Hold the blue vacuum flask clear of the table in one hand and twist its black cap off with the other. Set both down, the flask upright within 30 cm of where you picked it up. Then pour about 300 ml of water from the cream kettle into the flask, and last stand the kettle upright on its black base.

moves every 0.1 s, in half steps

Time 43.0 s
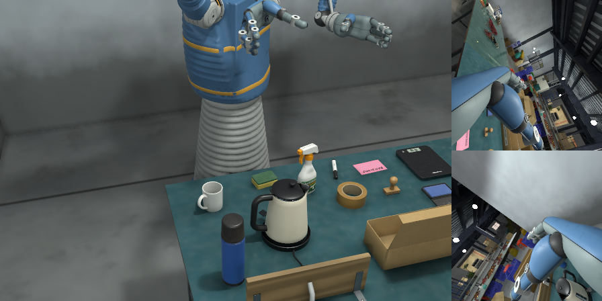C534 R540647644548515414413507452153t526483696i537667699m507668700r478668694e448590699 L639686745494490401401489507154t526517696i537333699m507332700r478331694e627608869

R499496504 L499496504
R499500504 L499500504
R499510504e511514496 L499510504e503518496
R497524504e509530495 L499526504e503534496
R497540504e509546495 L499542504e503550494
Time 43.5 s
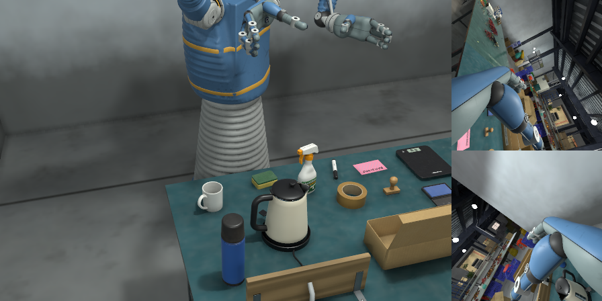C534 R540649644548515414412507452153t526483696i537667699m507668700r478668694e449592698 L639688745494490401401489507154t526517696i537333699m507332700r478331694e627610869

R499552504e513552494 L499554504e506562491
R499558504e517554493 L499558504e506566489
R499556504e515554494 L499556504e506564491
R499550504e511554496 L499552504e503560494
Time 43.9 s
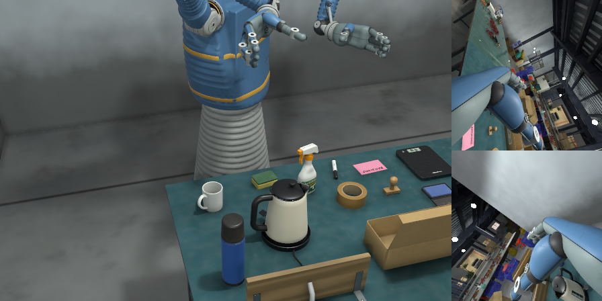C534 R540659644548515414412507452153t526483696i537667699m507668700r478668694e449601698 L639698745494490401401489507154t526517696i537333699m507332700r478331694e628619868

R499546506e509554497 L497548504e501558496
R497546506e509554497 L497548504e501556496
R497548506e509554495 L497548504e501556496
R499548504e509554495 L499548504e501556496
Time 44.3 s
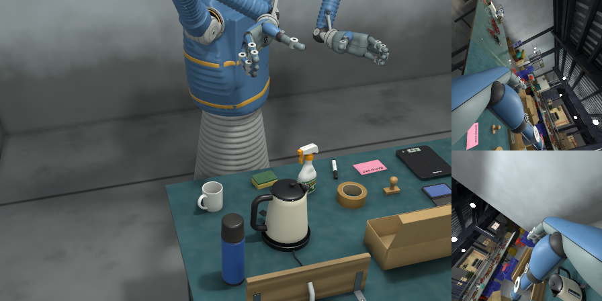C534 R539668644548515414412507452153t526483696i537667699m507668700r478668694e449610698 L639707745494490401401489507154t526517696i537333699m507332700r478331694e628628868

R499546504e509554495 L500548502e501556496
R499546504e509552497 L500548502e501556496
R499544504e509552497 L499546504e501554496
R497546504e509552497 L497546504e501554496
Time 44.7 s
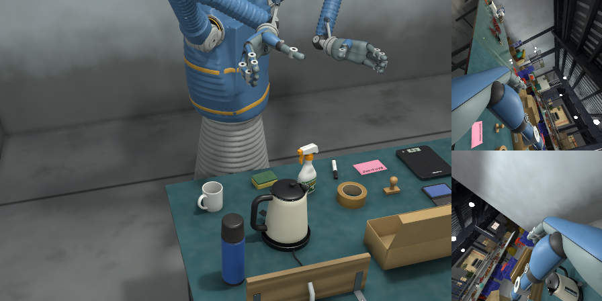C534 R540677644548515414412507452153t526483696i537667699m507668700r478668694e449619698 L639716745494490401401489507154t526517696i537333699m507332700r478331694e628637868

R499544504e507552497 L497544504e500552498
R499538504e502552500 L499538504e498548502
R499524504e502540500 L499524504e495534503
hold
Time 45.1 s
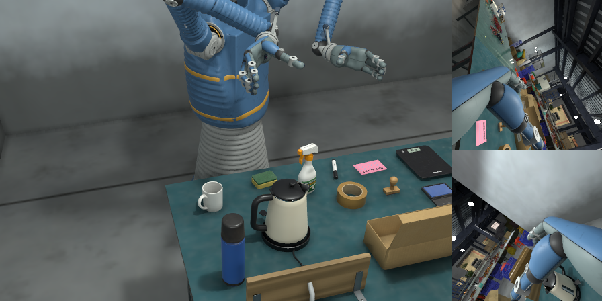C534 R540684644548515414412507452153t526483696i537667699m507668700r478668694e449627698 L639724745494490401401488507154t526517696i537333699m507332700r478331694e627645869

hold
hold
hold
hold
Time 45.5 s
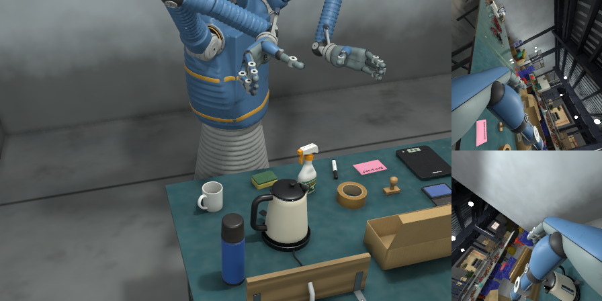C534 R539684644548515414413507452153t526483696i537667699m507668700r478668694e448628699 L639724745494490401401488507154t526517696i537333699m507332700r478331694e627645869

hold
hold
R498500498
R501508484499502496500
R502518466497502493500e523512484
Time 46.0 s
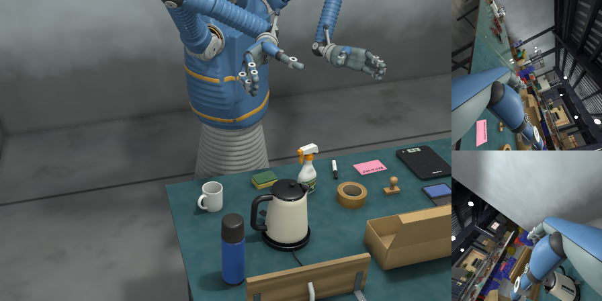C534 R540685643548514414412507452153t526483696i537667699m507668700r478668694e448628698 L639724745494490401401489507154t526517696i537333699m507332700r478331694e627645869

R505530448498504489500e530514479
R501542433496504489500e533518475
R498554418494506487500e538526468
R492566403494506487500e541532462
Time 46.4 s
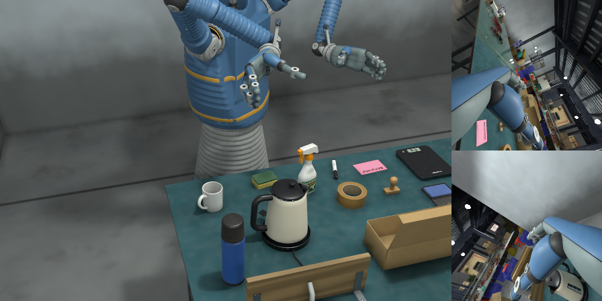C534 R540690634547510412412511454153t526483696i537667699m507668700r478668694e452631694 L639724745494490401401488507154t526517696i537333699m507332700r478331694e627645869

R484578390492506486500e544538459
R474588380490506486500e544544455
R461600374490504488500e544550455
R447606371488502490500e544554455
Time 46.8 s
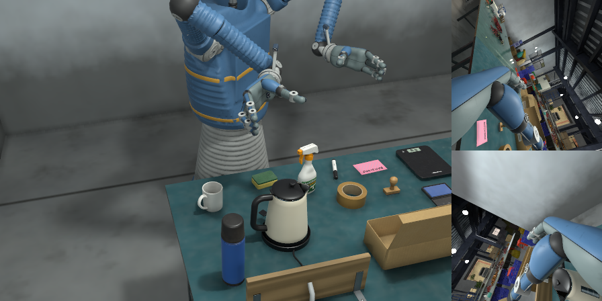C534 R537706611545499411412517456153t526483696i537667698m507668700r478668694e459638687 L639724745494490401401488507154t526517696i537333699m507332700r478331694e627645869

R435610371489500494500e542556454
R422614375488496498500e540558456
R411614381491494503500e538560458
R401614390493492505500e533562461
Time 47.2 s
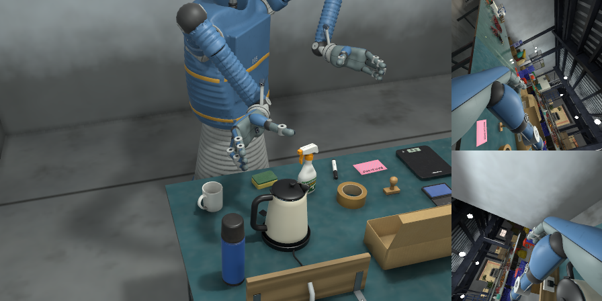C534 R526725588548489413414515451153t526483696i537667698m507668700r478668694e465648680 L639724745494490401401488507154t526517696i537333699m507332700r478331694e627645869

R393608401496490510500e530560465
R392602410498490512500e528560466
R390596422502490514500e523556470
R393588435506490515500e521554473
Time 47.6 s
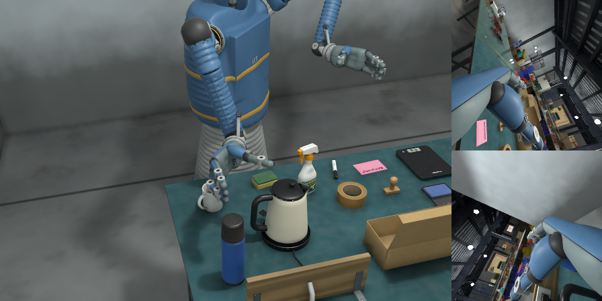C534 R509744571556488418418508443153t526483696i537667698m507668700r478669694e469658674 L639724745494490401401488507154t526517696i537333699m507332700r478331694e627645869

R398578446507490515500e518548479
R406566456509490516500e517542483
R415554465509494516500e515536486
R427542473510496514500e514530488
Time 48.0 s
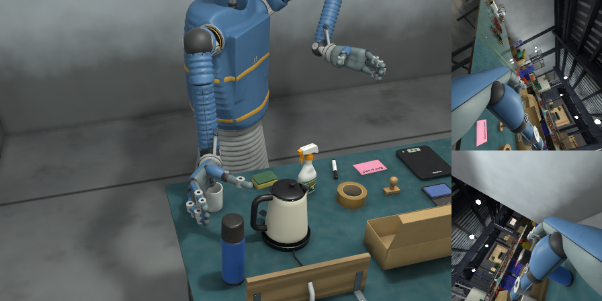C534 R493757563564495423423503436153t526483696i537667698m507668700r478669694e470666670 L639724745494490401401488507154t526517696i537333699m507332700r478331694e627645869

R442532482508498512500e512526490
R457522489507500509500e512520492
R474512496e509514495
R486502500e509508497
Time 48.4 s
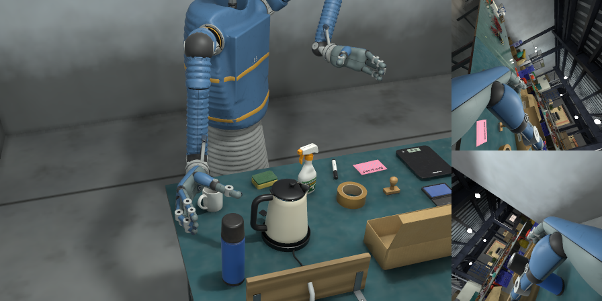C534 R485763560566501425425501434153t526483696i537667698m507668700r478669694e471669669 L639724745494490401401488507154t526517696i537333699m507332700r478331694e627645869

hold
hold
hold
R500496502500500500500
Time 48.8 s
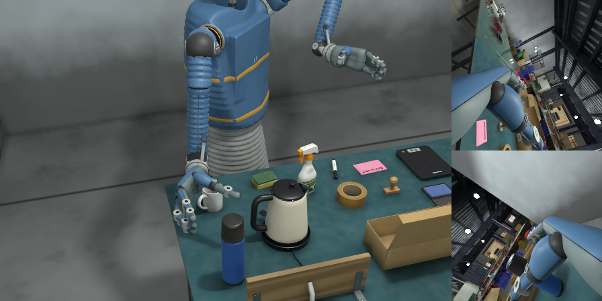C534 R485763559565502424424501435153t526483696i537667698m507668700r478669694e472668669 L639724745494490401401488507154t526517696i537333699m507332700r478331694e627645869

hold
R502498498t500505502i500495501m500494500r500494500 L497496504500498498500t500495502i500505501m500506500r500506500
R511506484t500511502i500489501m500488500r500488500 L493494505502492488500t500489502i500512501m500512500r500512500
R523520463i500487501m500488500r500488500 L485490504504484478500t500489501i500512501m500512500r500512500
